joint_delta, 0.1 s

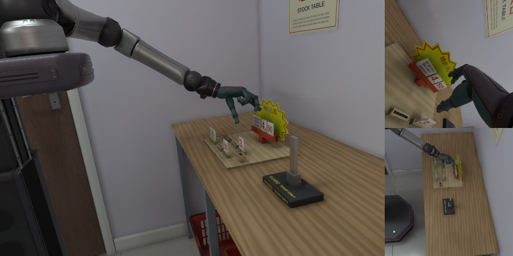R joints -67 96 -55 80 -46 13 109, 649 168 897, 33 -50 -80, 94 4 35, 74, tips 15 -2 126, 19 96 127, 4 77 123, -10 40 66, -22 39 59. Torso joints 855. Camera 277 -696 1141, 17 94 -29, 97 -21 -10

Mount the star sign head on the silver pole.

R500500500500500500500522t500490497i505510497m502526502r500500500l500500500
